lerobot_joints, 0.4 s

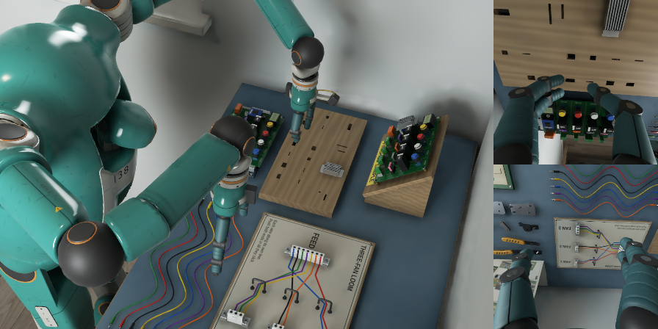R joints 93 66 -66 113 103 -95 -22, 401 -179 263, 0 0 -100, 0 100 0, 126, tips 0 -75 146, 12 74 147, -12 74 147. L joints 90 78 -103 100 95 -63 123, 442 370 77, 1 5 -100, -9 -99 -5, 34, tips 0 26 146, 12 -25 147, -12 -25 146. Torso joints 488. Base. Camera 620 -1148 1357, -14 72 -68, 97 24 5
{"right_j1.pos": 93.0, "right_j2.pos": 65.8, "right_j3.pos": -65.7, "right_j4.pos": 112.5, "right_j5.pos": 103.4, "right_j6.pos": -95.2, "right_j7.pos": -21.8, "right_grip.pos": 100, "right_thumb_x.pos": 0.0, "right_thumb_y.pos": -74.9, "right_thumb_z.pos": 145.6, "right_index_x.pos": 11.5, "right_index_y.pos": 73.6, "right_index_z.pos": 146.7, "right_middle_x.pos": -11.5, "right_middle_y.pos": 73.6, "right_middle_z.pos": 146.7, "left_j1.pos": 89.7, "left_j2.pos": 77.7, "left_j3.pos": -102.7, "left_j4.pos": 100.2, "left_j5.pos": 94.5, "left_j6.pos": -63.0, "left_j7.pos": 123.3, "left_grip.pos": 27, "left_thumb_x.pos": 0.0, "left_thumb_y.pos": 26.2, "left_thumb_z.pos": 145.6, "left_index_x.pos": 11.5, "left_index_y.pos": -25.3, "left_index_z.pos": 146.6, "left_middle_x.pos": -11.5, "left_middle_y.pos": -25.3, "left_middle_z.pos": 146.5, "t1.pos": 488.1, "forward.pos": 0.0, "left.pos": 0.0, "turn_left.pos": 0.0}

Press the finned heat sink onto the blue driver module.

{"right_j1.pos": 93.1, "right_j2.pos": 65.9, "right_j3.pos": -65.6, "right_j4.pos": 112.7, "right_j5.pos": 103.5, "right_j6.pos": -95.2, "right_j7.pos": -21.7, "right_grip.pos": 100, "right_thumb_x.pos": 0.0, "right_thumb_y.pos": -74.9, "right_thumb_z.pos": 145.6, "right_index_x.pos": 11.5, "right_index_y.pos": 73.6, "right_index_z.pos": 146.8, "right_middle_x.pos": -11.5, "right_middle_y.pos": 73.6, "right_middle_z.pos": 146.8, "left_j1.pos": 90.1, "left_j2.pos": 62.8, "left_j3.pos": -101.9, "left_j4.pos": 82.7, "left_j5.pos": 99.3, "left_j6.pos": -63.8, "left_j7.pos": 120.2, "left_grip.pos": 28, "left_thumb_x.pos": 0.0, "left_thumb_y.pos": 26.1, "left_thumb_z.pos": 145.6, "left_index_x.pos": 11.5, "left_index_y.pos": -25.6, "left_index_z.pos": 146.7, "left_middle_x.pos": -11.5, "left_middle_y.pos": -25.7, "left_middle_z.pos": 146.6, "t1.pos": 487.5, "forward.pos": 0.1, "left.pos": 0.0, "turn_left.pos": 0.0}
